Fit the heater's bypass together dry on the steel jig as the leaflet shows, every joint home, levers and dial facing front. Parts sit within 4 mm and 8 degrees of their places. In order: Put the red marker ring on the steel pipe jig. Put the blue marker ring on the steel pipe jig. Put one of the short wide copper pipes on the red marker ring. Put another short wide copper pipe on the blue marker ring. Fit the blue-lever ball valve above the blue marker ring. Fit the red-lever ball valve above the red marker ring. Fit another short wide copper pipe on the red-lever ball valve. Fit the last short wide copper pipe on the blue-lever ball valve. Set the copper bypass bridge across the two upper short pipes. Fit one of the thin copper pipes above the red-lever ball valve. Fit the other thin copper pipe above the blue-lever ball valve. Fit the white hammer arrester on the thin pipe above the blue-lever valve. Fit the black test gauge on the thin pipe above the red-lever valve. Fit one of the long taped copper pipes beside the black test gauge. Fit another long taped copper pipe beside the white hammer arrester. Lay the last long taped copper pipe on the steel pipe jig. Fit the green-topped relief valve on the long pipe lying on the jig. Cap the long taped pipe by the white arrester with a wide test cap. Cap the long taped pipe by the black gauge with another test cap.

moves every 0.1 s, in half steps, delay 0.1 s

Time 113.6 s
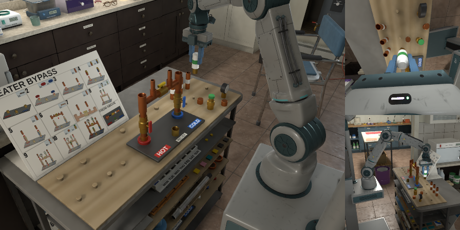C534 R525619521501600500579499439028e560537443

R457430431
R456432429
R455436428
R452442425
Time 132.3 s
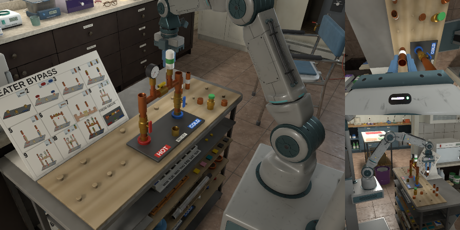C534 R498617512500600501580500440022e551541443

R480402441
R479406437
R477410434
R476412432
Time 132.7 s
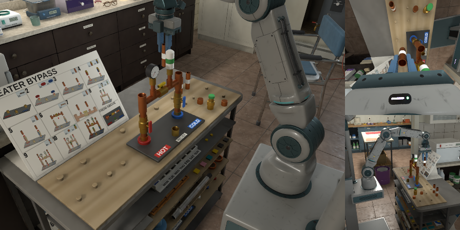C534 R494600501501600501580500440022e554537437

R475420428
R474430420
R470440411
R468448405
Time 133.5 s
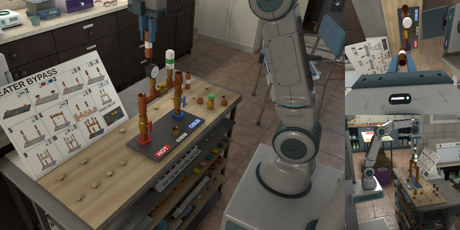C534 R480577462501600501580500439022e557531421

R479538439
R487562462
R493580477
R495586483
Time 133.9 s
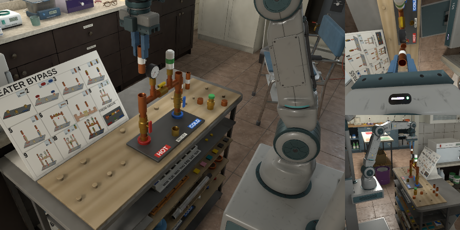C534 R477587453501600501580500440022e558531418

R495572489
R498548494
R499522498
R500506500
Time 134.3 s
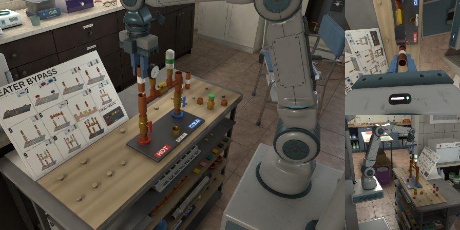C534 R477600451501600501580500440022e558531417

hold
hold
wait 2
R503510501499500498500
R503520501
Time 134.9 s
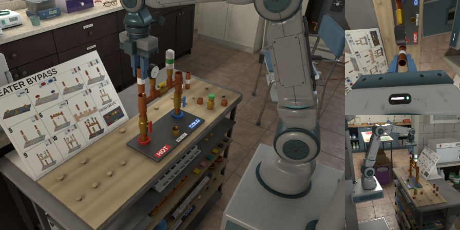C534 R477600451501600501580500440022e558531418

R503524501
R500520500
R500520500
R500522500
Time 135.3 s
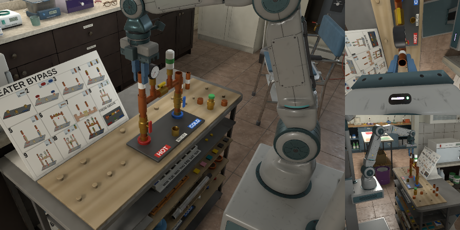C534 R477606451502600500580499440022e557531418

R500518500
R500514500
hold
hold
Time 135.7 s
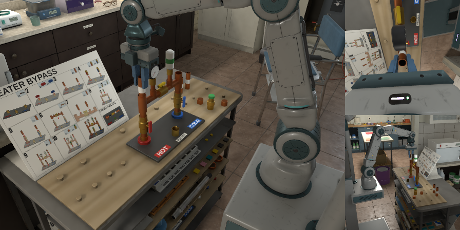C534 R477608451501600501580499440022e556531418

hold
R500504500500500500512
hold
hold
hold
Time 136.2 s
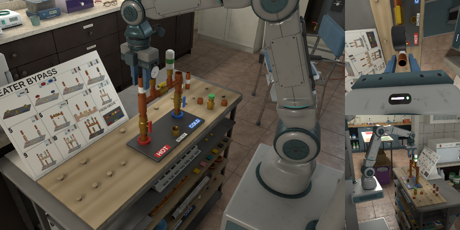C534 R477609451501600501580499440034e556531418

R500494500
R500476500
R501454502
R505436511
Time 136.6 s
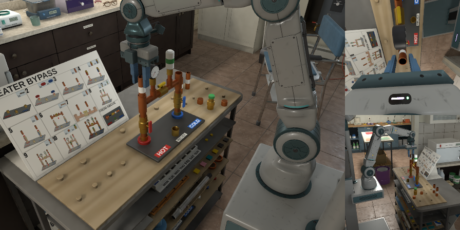C534 R477604451501600501580499440034e557531418

R509430522
R518438544
R527450565500500500508
R533464586
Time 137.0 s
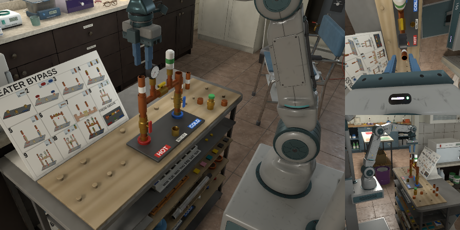C534 R480593457501600501580499440036e558530419

R537474595
R538482599
R539486601
R538494599
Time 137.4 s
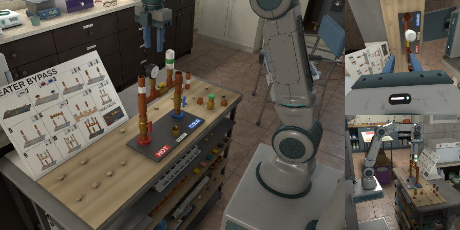C534 R488587480501600500580499440042e558532426

R539500594
R533516581e486514529
R527534567
R523556562
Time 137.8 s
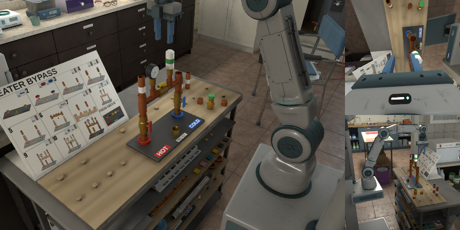C534 R495590497501600500580499440042e555535433

R527572565
R528580568
R526582567
R526582567
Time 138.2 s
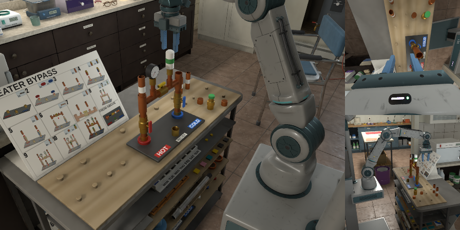C534 R500604509501600500580499440042e554538438

R527582567
R527582567
R527582567
R526584569
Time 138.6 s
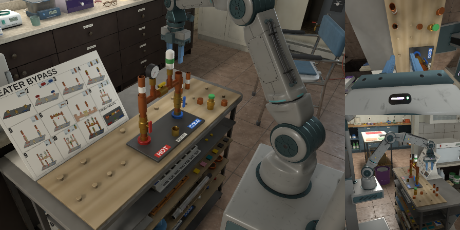C534 R506621523501600500580499440042e551544448

R527582567
R526578563
R522570554
R514556535
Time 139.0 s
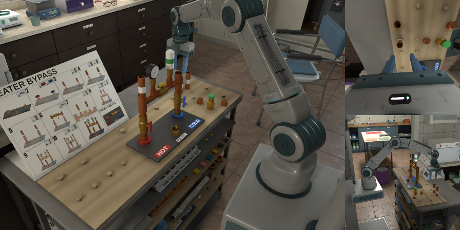C534 R512638536501600500580499440042e549552460

R508540519
R502520506
R501508502
hold
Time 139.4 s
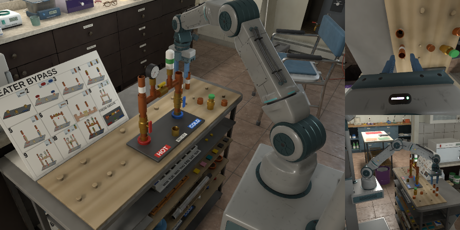C534 R513645540501600500580499440042e549557465

hold
hold
R500516500
R498532501
R498544501498500501500
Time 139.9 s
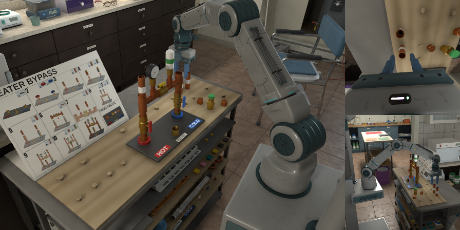C534 R513646540501600500580499440042e549558465

R500542500
R502532499
R500516500
R499506498
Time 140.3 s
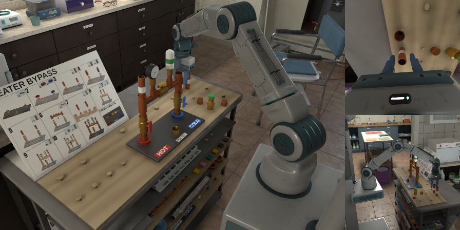C534 R513655540501600499580499440042e548560468

hold
hold
R500500500500500500460
R500500500500500500460
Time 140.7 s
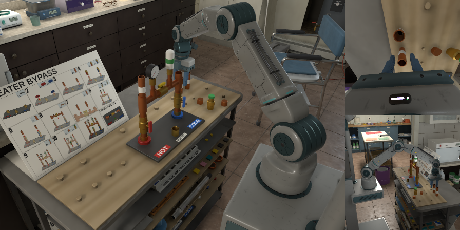C534 R513656540501600500580499440042e548561468

R500500500500500500460
hold
hold
hold
R500482500
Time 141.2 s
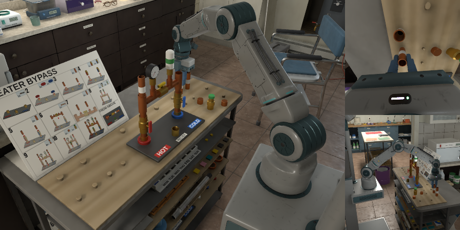C534 R513656540501600500580499440022e548561468

R500462496
R499440481
R496428465
R493418447e508446445
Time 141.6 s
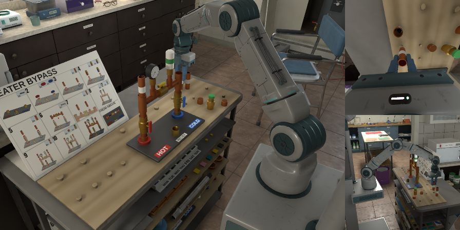C534 R513647538501600500580499440022e549557465

R494412438e511444437
R493410431
R494410433
R493410431
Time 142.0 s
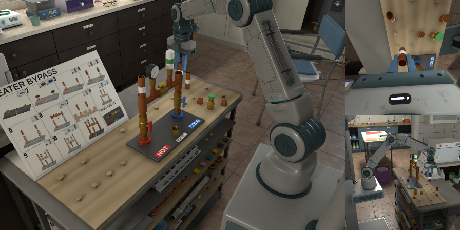C534 R511626523501600500580500440022e553543449

R493410431
R493410431
R494414433
R493422436
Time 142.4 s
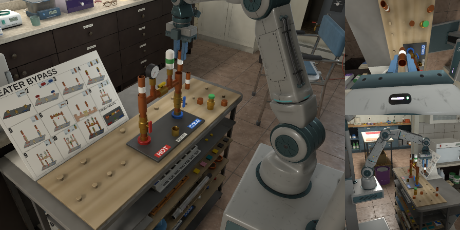C534 R510610510501600500580499440022e558537440

R493434436
R494458433
R494482433
R495502450497500499500
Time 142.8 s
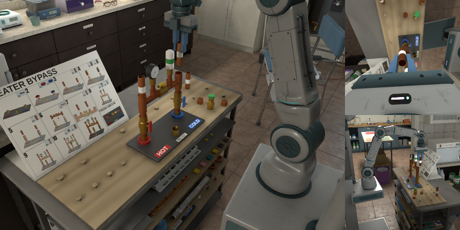C534 R509598497501600500580499440022e563531430

R497514471
R497514488
hold
hold
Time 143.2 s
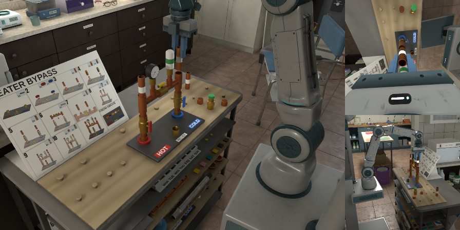C534 R508600491501600499580498440022e565530426

hold
R503510501
R503520501
R501524502
R501522502
